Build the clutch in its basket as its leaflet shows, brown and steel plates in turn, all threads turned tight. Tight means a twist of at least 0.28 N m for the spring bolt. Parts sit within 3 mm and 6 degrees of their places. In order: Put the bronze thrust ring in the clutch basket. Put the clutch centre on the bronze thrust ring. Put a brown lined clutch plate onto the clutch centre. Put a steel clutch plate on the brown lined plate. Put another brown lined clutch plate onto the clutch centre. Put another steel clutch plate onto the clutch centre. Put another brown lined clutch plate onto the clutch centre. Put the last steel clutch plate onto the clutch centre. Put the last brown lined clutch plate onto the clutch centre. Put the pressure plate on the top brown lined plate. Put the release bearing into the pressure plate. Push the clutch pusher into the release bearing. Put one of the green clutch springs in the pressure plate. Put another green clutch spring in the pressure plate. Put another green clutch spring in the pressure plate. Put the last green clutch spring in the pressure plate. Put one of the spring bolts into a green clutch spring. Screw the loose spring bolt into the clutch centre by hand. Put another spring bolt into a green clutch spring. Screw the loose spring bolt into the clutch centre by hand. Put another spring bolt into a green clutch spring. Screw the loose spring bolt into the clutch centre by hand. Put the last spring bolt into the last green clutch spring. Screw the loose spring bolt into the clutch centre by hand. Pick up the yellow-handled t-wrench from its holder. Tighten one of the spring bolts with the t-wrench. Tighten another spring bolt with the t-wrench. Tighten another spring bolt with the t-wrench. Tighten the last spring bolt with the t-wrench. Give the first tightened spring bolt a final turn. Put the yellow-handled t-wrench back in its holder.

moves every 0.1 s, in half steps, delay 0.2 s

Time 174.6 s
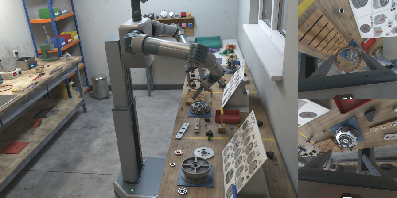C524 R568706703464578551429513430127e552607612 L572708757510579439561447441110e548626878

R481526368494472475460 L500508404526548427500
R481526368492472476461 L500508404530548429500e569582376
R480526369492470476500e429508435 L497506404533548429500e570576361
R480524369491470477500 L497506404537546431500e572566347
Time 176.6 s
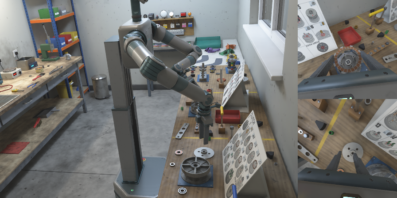C524 R554728589498600504525504403049e492607571 L572715711559570459444499417110e577659811

R498514494496496498500
R498502501
hold
hold
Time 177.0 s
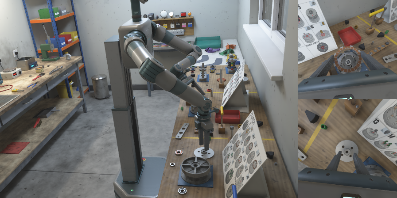C524 R554733584500600500531500405049e491609570 L572715711559570459444499417110e577659811

hold
hold
R501496504 L499500506
hold
hold
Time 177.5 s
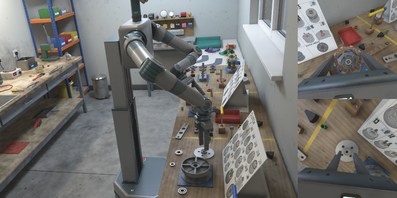C524 R554733584500600500531500405049e491609570 L572715711559570459444499417110e577659811

hold
R498498504
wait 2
R500502503 L498504504
R498510504 L496514505
R498524504 L496524505
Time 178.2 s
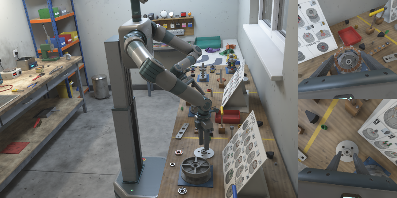C524 R554733584500600500531500405049e491609570 L572716712559570459444499417110e577659811

R497536502 L495528504
R497536502 L497528502e492506499
R498530504500498500500e516524508 L497526502
R498518504 L498524501
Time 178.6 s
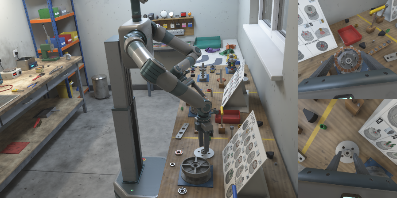C524 R554737584500600500531500405049e493611571 L572719712559570460444499417110e575661812

L498522504
L497514502
R498498501
hold
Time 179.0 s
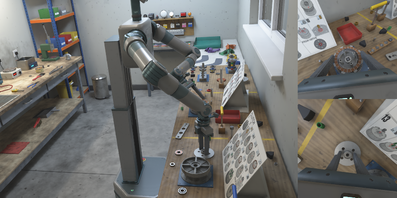C524 R554741584500600500532500405049e494614572 L572724712559570459444499417110e574662812

R498498501500500500474 L500498503502500499518
hold
hold
hold
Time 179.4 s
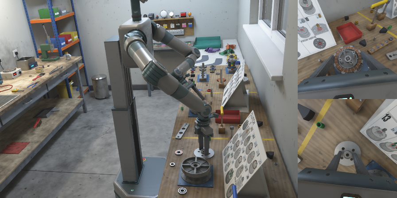C524 R554742584500600500532500405047e494614572 L572725712559570460444500417127e573663812

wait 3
R500490503
R500482503
R500468503
R497456502
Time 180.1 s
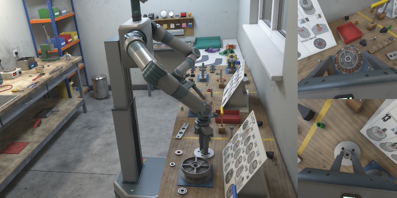C524 R554741584500600500532500405035e494614572 L572725712559570460444500417128e573663812

R497454502
R498460501
R500474503
hold
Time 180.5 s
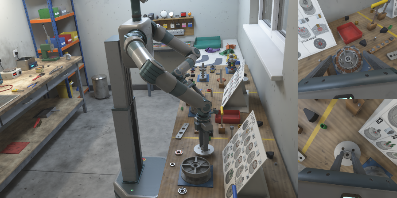C524 R554735584500600500532500405035e491611571 L572725712559570460444500417128e573663812

hold
hold
R499482506 L498484501
R501468514 L497466502
R505450541500498500500 L497440502e523474494
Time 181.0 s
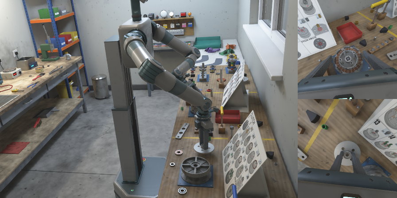C524 R554733584500600500532500405035e490610570 L572725712559570460444500417128e573663812

R507444571500494500500 L497422507502502503500e531460492
R511448601500492500500e528482505 L496410522510504507500e543442498
R513456617500492500500e544486510 L497412547517508513500e543426518
R514464625498494501500 L495444582521510515500e531424557
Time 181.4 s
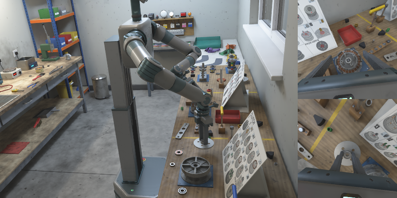C524 R554726590500600500533500406035e489608570 L571717712558571460443500418128e576659811

R515466627500494500500 L495480612522510516500e513428594
R515466630500494500500 L493514633522510516500e493436621
R515466630500492500500 L491528637520510518460e480438630
R514468628500492500500 L491534637520510518460e469438631
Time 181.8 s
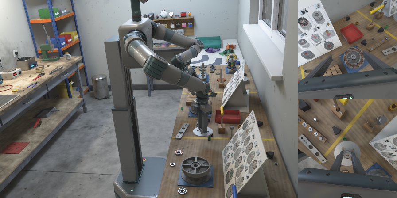C524 R558719613500600499537500407035e500606573 L571706727549580466438505421128e581644825

R512468627501494502500 L491536635520510518460e461438627
R514468625503494500500 L493536633520510518460e455434622
R515468627500494500500 L493536633518510519466e447434617
R515468627500492500500 L491534635517510517500e442432611
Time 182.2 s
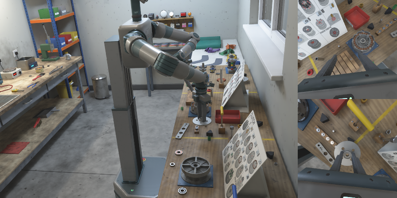C524 R560715632500600499541499409035e510606577 L570711747540588472433507426076e577637842

R514468628500492500500 L491534635517510517500e437434604
R515468627502492499500 L491534635517510517500e435438591
R514468625502494499500 L491534635518510519500e434442582
R514470625500494500500 L493534633517512520500e432446574
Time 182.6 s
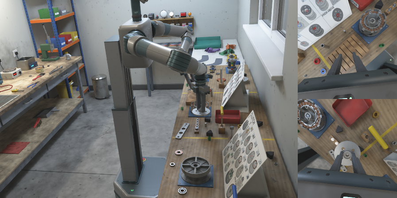C524 R562709654500600499544499410035e527606587 L568718771529594480428507431042e566625862

R514468625501494502500 L493534633517512520500e424460572
R514470625501492502500 L493534633516512518500e427468560
R514468625502492499500 L490534633516512518500e431474552
R513470624502492499500 L490536626516512518500e444484538
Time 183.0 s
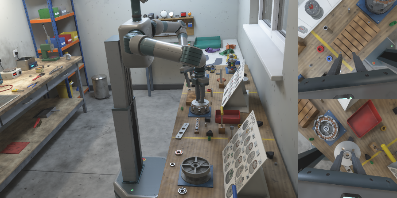C524 R565704676499600499548499412035e544606601 L567724794516598488423505437042e553616876

R515472623502494499500 L492542612516510518500
R513486617500494500500 L494542581512508513500
R513502607500494500500 L497538547509506509500
R507520574502494499500 L496524518
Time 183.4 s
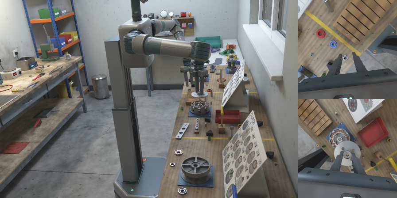C524 R568699701500600500552500415035e560605624 L566732819503600497418501443042e541613885

R503526542502496499500
R498520514
L496496498
R496500498
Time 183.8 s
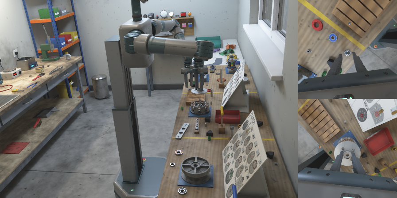C524 R570702714499600499555500416035e564609633 L566736823500600499417500445042e542614884

hold
hold
R499498498
hold
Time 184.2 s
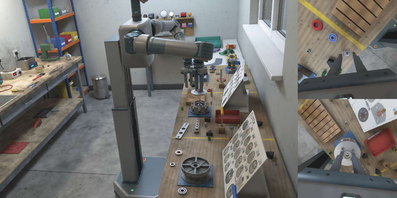C524 R570703714500600500555500416035e564610634 L565736823500600499417500445042e542614884

R496498495 L498496497
R495498494 L498496494
hold
R498498497
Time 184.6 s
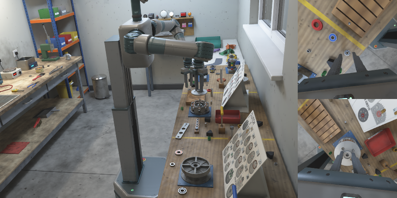C524 R570703714499600499555500416035e564610634 L565736823500600499417500445042e542614884

hold
hold
hold
L498506497501500502500
L498514497
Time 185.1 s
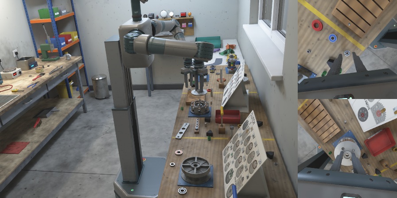C524 R570703713499600499555500416035e564610633 L566736822500600499417500445042e542614884

L499524496
L500528497
L499528498
L497524500
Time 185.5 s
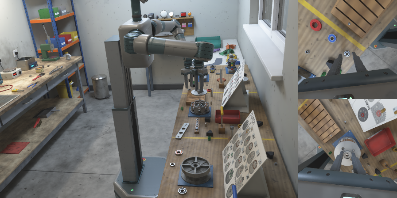C524 R570703713500600499555500416035e564610633 L566738822500600500417499445042e544615883

hold
hold
hold
L499498498500500500474
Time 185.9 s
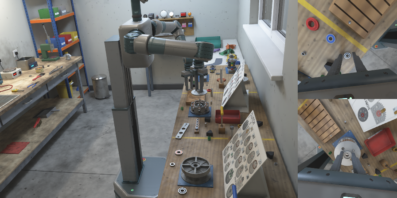C524 R570703713499600499555500416035e564610633 L566743822499600500417499445042e546618881

hold
hold
hold
hold
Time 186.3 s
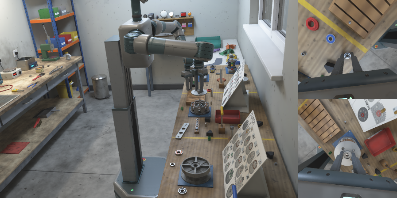C524 R570703713500600499555500416035e564610633 L566743822499600500417499445026e546618881

L496498498
hold
L496490498
L497480500
L499466498
L497456500
L496458498
L497466500
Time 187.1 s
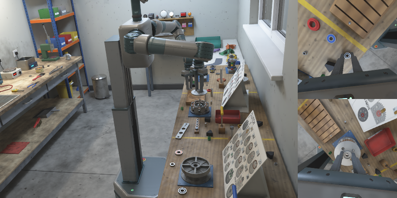C524 R570703713499600499555500416035e564610633 L566741822499600500417499445026e545616882

L496480498
hold
L499496498
hold
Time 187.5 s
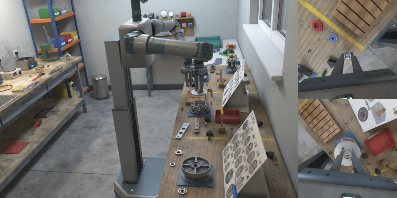C524 R570703713500600499555500416035e564610633 L566735822499600500417499445026e542614884

hold
R496508498
R496522498
R496544498e500528510
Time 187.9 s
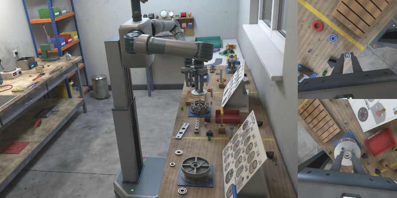C524 R570703713500600499555500416035e564610633 L566734822499600500417499445026e542614884

R497560500e499536508
R497558500
R497544500502498499500
R496522498
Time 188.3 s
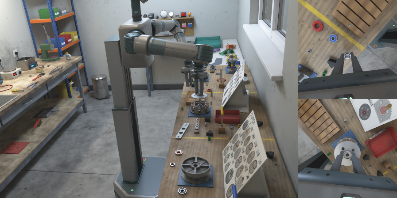C524 R570711713499600499555500416035e564614634 L566734822499600500417499445026e542614884

hold
hold
hold
R497498500
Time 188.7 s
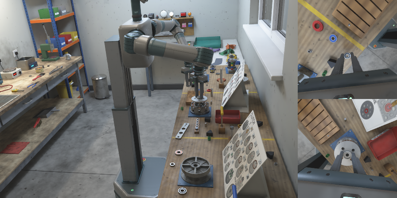C524 R570716713500600500556500417035e563618635 L566734822499600500417499445026e542614884

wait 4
R499504498
R500512497500502500500
R500522497
R500526497
R499532498
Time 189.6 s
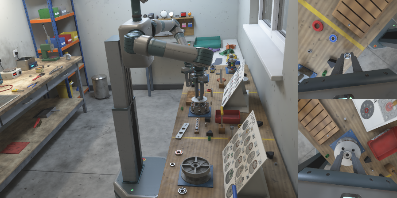C524 R570717713499600500555500417035e563619635 L566734822499600500417499445026e542614884

R498536497
R496536498
R498528497
R499516498
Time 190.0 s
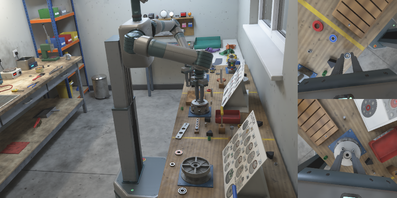C524 R570724713499600500555500416035e562623635 L566734822499600500417499445026e542614884

hold
R497500500
hold
hold
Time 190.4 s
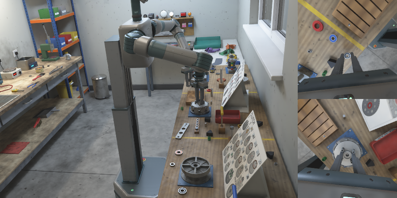C524 R570727713499600500555500416035e562626636 L566734822499600500417499445026e542614884

R497498500500500500511 L499482498
L498464494
L498432484502500499500
R496496498 L498410467
R496484498 L499406437e528476487
R498468497 L500420408e561488466
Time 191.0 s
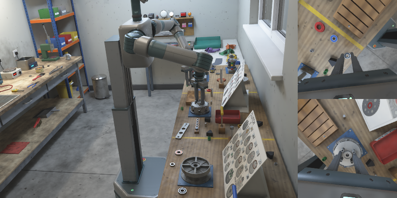C524 R570727713499600500555500416046e562626636 L566729821500600500417500445026e540612885

R499448491 L502446383
R497438485e503454480 L502470370
R492446469e497456472 L502486366
R486464456 L500494364
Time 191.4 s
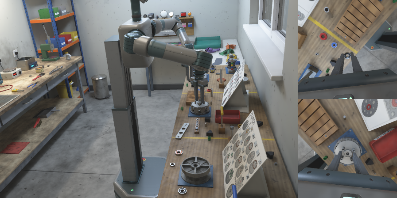C524 R570722713499600500555500416046e562623635 L566715808500600500417500445026e548609881

R481482440 L500496364
R478494432 L501498361e601530373
R480502428 L501498361500502500500
R480508428500500500487 L502498363
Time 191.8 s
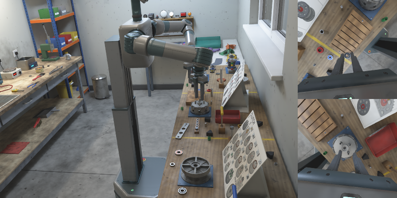C524 R569715707500600500555500416046e560617628 L568714785500600501417500445026e568615863

R480512428 L502498366
R478512429 L502498366e559522366
R480512431e462494444 L502498366e549520363
R478512429e460492445 L500498364e541516362
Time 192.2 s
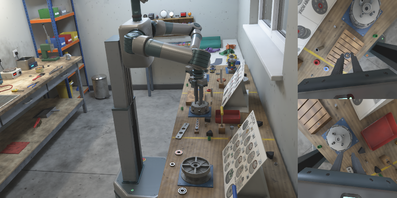C524 R566716694500600500555500416033e554616617 L569714761499600501416500445026e584620839

R479512426e456492443 L500498364e532516363
R478514422e449494440 L502498366e523516368
R475514414e442494436 L502502370e515516373
R474516406e432492430 L502506380e506516385
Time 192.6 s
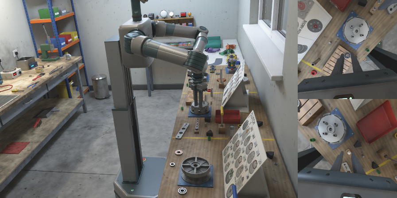C524 R563719682500600500555500416033e547615607 L569714737499600501416500445026e592623815

R470518393e423490427 L502516410
R468522387e416490428 L499520444
R468528387e415494433 L498518477
R472534399e423498445 L498508494
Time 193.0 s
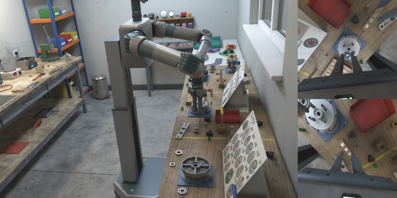C524 R558722665500600500555501416033e535614595 L570715716499600501416500445026e594626794

R477536428 L500502503499500498500
R487534458
R493522483
R499510496 L500498503
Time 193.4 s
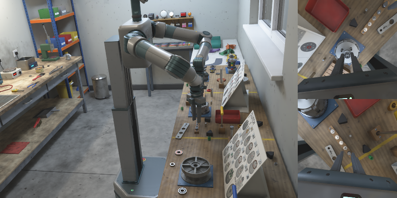C524 R554727647500600501555501416033e522613584 L570717713500600501416500445026e593628791

hold
hold
hold
hold
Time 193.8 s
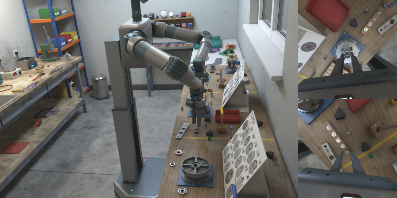C524 R553731644500600500555500416033e520615583 L570718713500600501416500445026e593628791

hold
R498498504 L498498504
R497498507 L499498506
hold
R499496506 L499500506
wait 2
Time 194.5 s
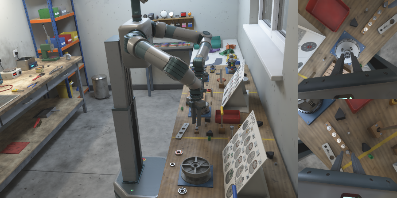C524 R553731645500600500555500416033e520615584 L570718713500600501416501445026e593628791

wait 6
R497506502 L497506502
R497516502 L497516502497500500500
R498530501 L497524502
R500536503 L498526504
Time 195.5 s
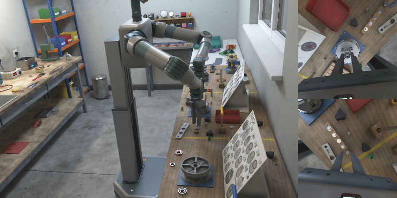C524 R553731645500600500555500416033e521615584 L570718713500600501416501445026e593628791

R500534503499500498500 L500522503
R498528501 L498518501
R498516501 L498508501
hold
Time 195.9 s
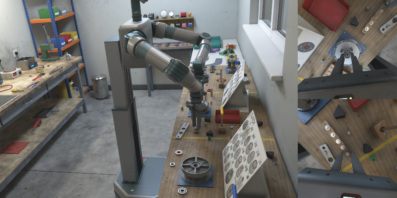C524 R553737645499600500555500416033e521619585 L570722713500600500416500445026e592631792

L497504502
R500498503500500500476 L497504502500500500510
hold
hold
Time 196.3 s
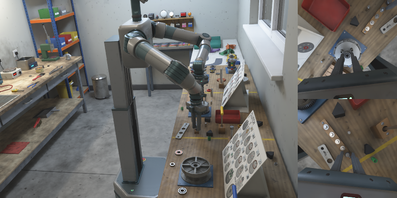C524 R553739645500600500555500416033e521620585 L570723713500600500416500445026e592632792

hold
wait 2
R498496501 L500496503
R498490501 L500492503
R498480501 L500486503
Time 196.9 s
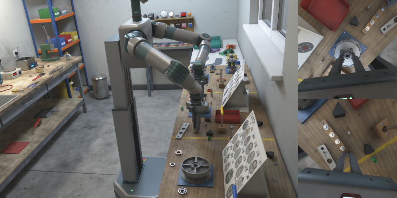C524 R553739645500600500555500416018e521620585 L570724713500600500416500445036e592632792

R498466501e501474494 L497480502
R497456502 L497480502
R497456502 L497484502
R498466504 L500492503
